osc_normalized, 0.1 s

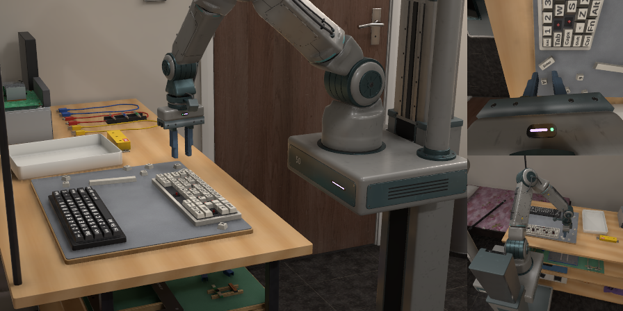R 413 -243 69, 0 0 -100, 99 11 0, 27. Base. Camera 988 1479 646, -37 -88 -31, -92 39 0

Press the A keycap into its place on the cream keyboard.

[0.000, -0.082, -0.023, -0.005, 0.003, 0.030, 0.51, 0.000, 0.000, 0.000]
